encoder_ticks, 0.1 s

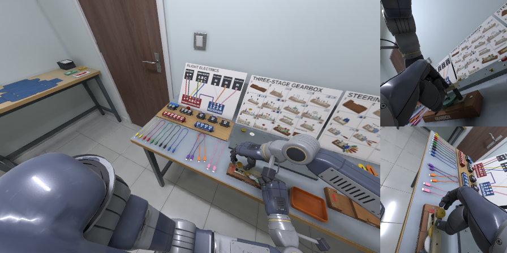R joints 42 81 -91 103 86 -55 -10, 442 -41 80, 0 -1 -100, 35 94 -1, 31, tips 14 23 124, 24 69 125, 7 69 125, -10 41 60, -22 40 55. L joints -73 31 -1 60 -94 -93 90, 432 -150 71, 80 26 -54, -50 -18 -84, 0, tips 21 -44 80, 17 -48 124, 6 -43 74, -10 -40 66, -22 -38 60. Torso joints 509. Base. Camera 105 33 573, 64 31 -70, 43 -90 0
2521,2968,1009,3220,3028,1425,1938,31,14,23,124,24,69,125,7,69,125,-10,41,60,-22,40,55,1216,2402,2037,2728,976,995,3068,0,21,-44,80,17,-48,124,6,-43,74,-10,-40,66,-22,-38,60,509,0,0,2048

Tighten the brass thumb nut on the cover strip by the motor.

2476,2938,1060,3101,3205,1310,1573,31,15,24,124,24,69,125,7,69,125,-9,39,64,-22,40,58,1217,2398,2039,2722,982,995,3070,0,21,-44,81,20,-34,118,6,-43,75,-10,-41,66,-22,-39,61,508,0,0,2048
